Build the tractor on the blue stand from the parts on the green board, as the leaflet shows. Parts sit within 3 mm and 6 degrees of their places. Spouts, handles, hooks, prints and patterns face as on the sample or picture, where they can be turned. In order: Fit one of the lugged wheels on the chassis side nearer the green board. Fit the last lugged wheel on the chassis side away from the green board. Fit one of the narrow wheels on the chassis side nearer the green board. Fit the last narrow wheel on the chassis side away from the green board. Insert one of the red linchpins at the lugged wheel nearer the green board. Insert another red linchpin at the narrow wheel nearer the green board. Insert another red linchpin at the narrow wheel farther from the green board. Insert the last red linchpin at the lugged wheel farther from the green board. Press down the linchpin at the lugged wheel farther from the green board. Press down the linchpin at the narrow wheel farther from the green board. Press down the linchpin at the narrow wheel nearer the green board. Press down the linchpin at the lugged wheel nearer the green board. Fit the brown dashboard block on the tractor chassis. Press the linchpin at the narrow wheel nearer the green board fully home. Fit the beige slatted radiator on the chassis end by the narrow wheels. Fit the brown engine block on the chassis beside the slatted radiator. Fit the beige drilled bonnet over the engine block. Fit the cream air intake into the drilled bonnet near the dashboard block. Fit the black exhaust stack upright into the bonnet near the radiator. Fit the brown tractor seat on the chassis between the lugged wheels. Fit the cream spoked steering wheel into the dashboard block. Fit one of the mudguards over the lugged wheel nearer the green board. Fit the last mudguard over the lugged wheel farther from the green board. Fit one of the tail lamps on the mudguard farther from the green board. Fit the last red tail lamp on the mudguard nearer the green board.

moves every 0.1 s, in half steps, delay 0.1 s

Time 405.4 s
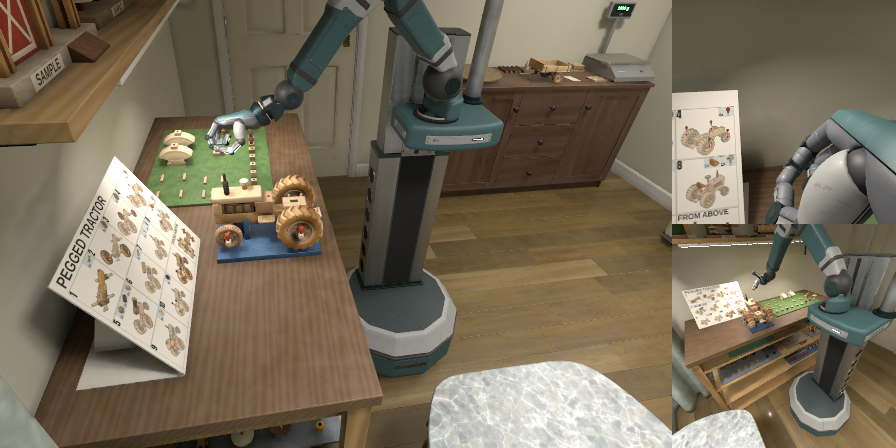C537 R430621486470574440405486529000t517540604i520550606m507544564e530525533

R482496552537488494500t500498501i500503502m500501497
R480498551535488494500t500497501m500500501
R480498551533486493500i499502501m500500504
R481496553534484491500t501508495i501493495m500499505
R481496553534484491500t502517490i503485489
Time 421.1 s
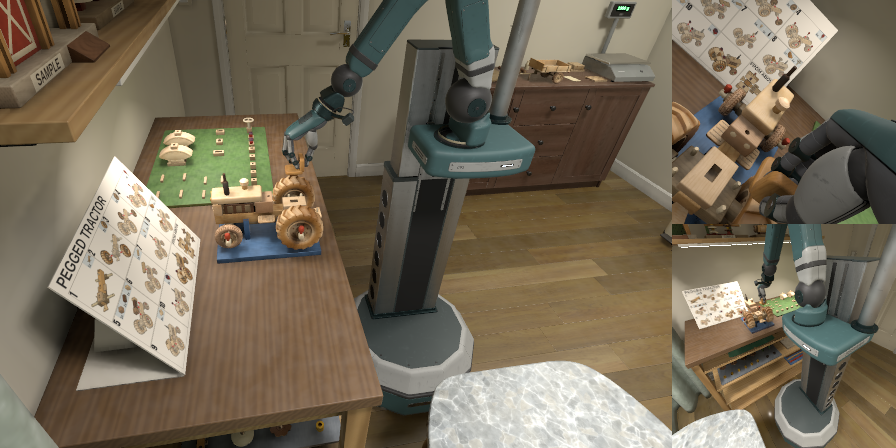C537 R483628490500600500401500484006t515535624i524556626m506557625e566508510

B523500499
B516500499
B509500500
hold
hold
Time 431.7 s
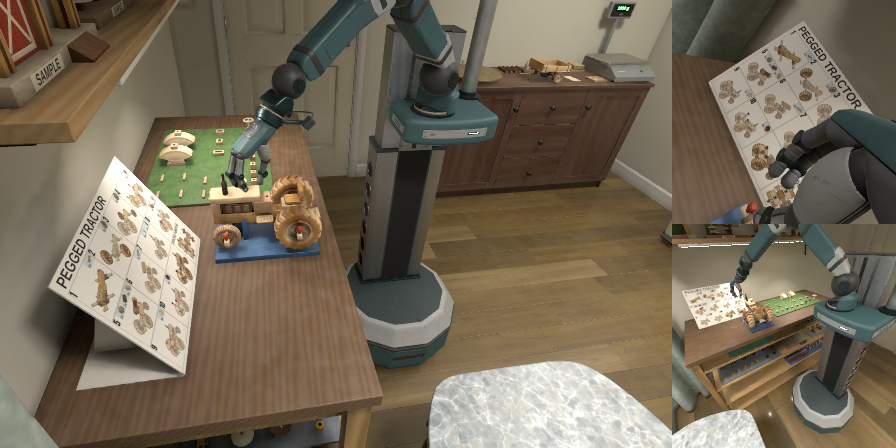C537 R456621457497600498424496435028t515525625i524568625m507568625e537527526

B428500503
B426500503
B425500502
B424500503
B423500503
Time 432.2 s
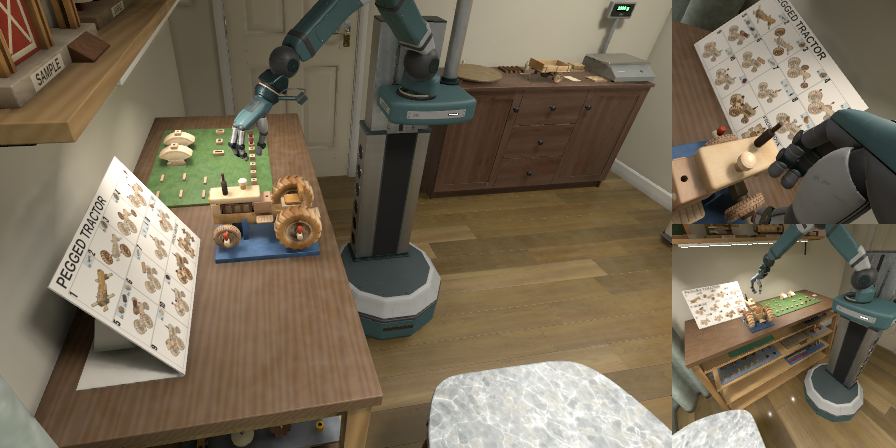C537 R450621493497600498425496434028t515525625i524568625m507568625e530527563

B423500503
B422500503
B422500503
B423500503
B424500503
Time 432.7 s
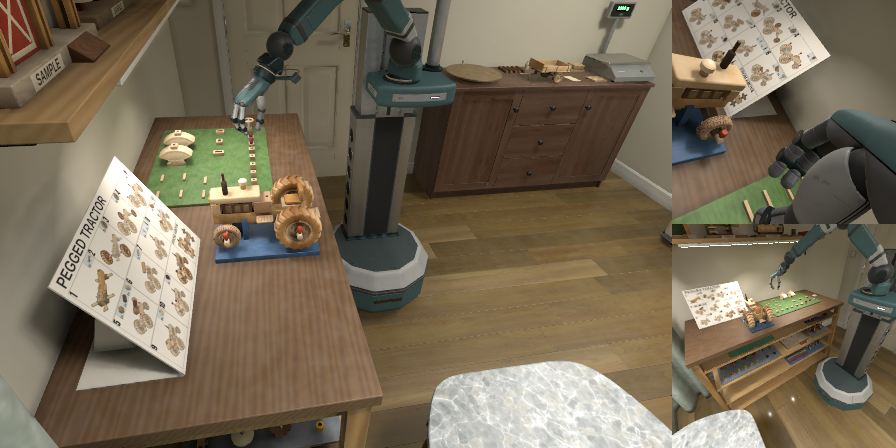C537 R444621533497600498425496434028t515525625i524568625m507568625e523527603

B424500503
B425500502
B427500502
B430499503
B431499503
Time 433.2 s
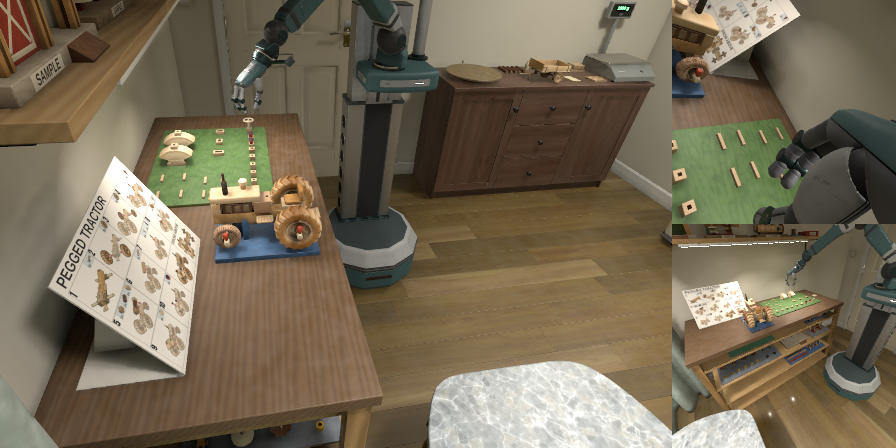C537 R437621570497600498426496433028t515525625i524568625m507568625e516527641

B434500501
B437500499
B440500501
B443500502
B447500502
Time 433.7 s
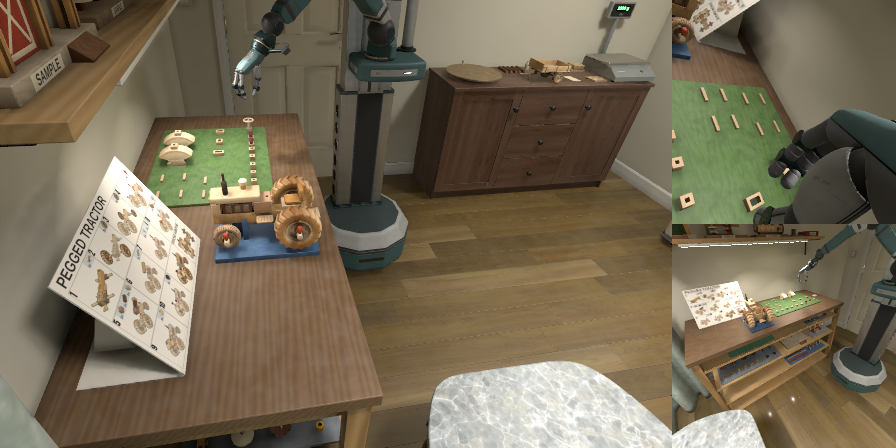C537 R431621602497600498426496432028t515525625i524568625m507568625e509527675

B451500502
B454500502
B458500502
B463500502
B468500501
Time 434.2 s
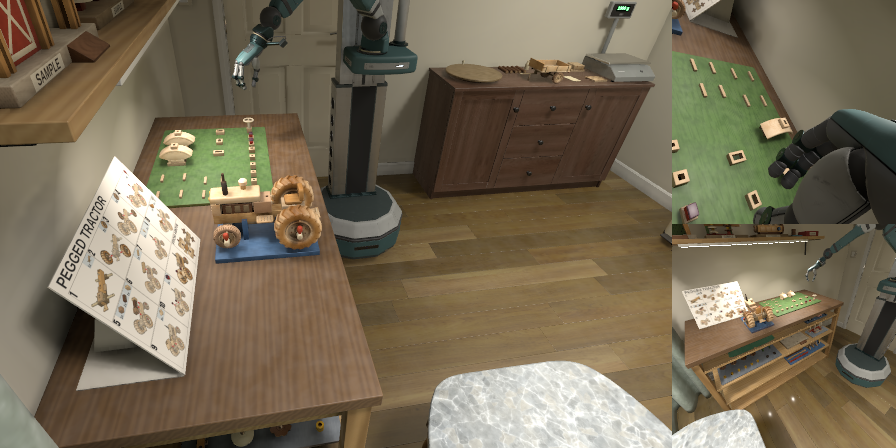C537 R426621625497600498427496432028t515525625i524568625m507568625e504527699

B472500501
B476500501
B481500500
B486500500
B491500500
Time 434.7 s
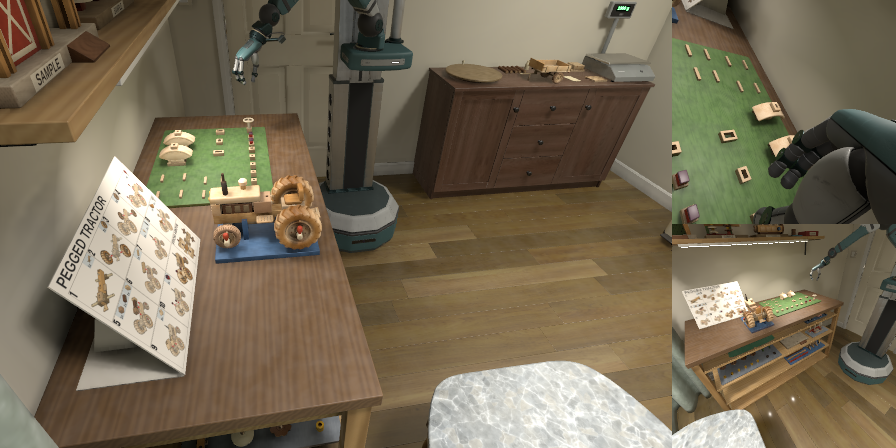C537 R424621638497600497427496432028t515525625i524568625m507568625e501527713

hold
hold
hold
hold
hold
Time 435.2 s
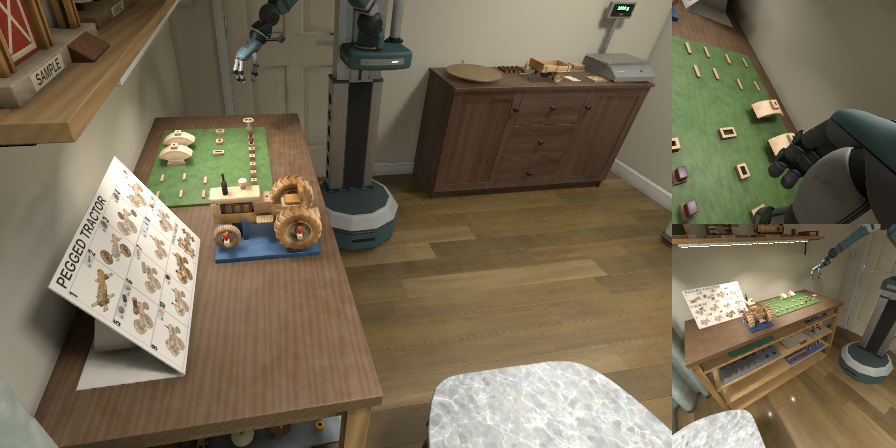C537 R424621639497600498427496432028t515525625i524568625m507568625e500527715

hold
hold
R498522504t500497500i500503500m500503500
R493544510500502500500t500488500i500512500m500512500
R488570514
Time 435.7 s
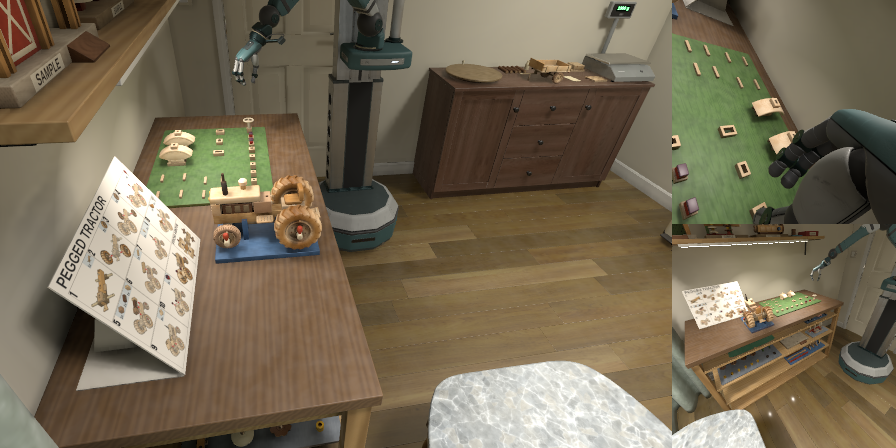C537 R423624639497600498427496432031t515524625i524570626m507570625e500528715

R485582515500504500500
R486588518
R487586516500504500500
R491582513
R494572508
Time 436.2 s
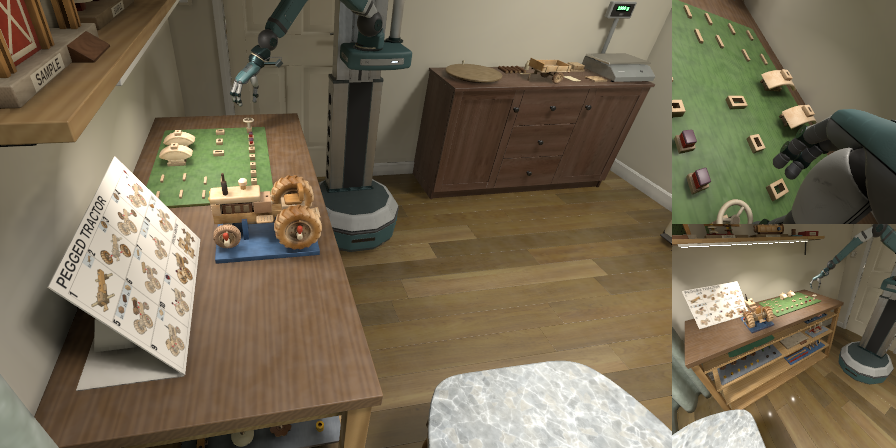C537 R420646643497600498425497434052t515513625i524580626m507580625e493537711

R497556505
R499540502
R500520500
R500506500
hold
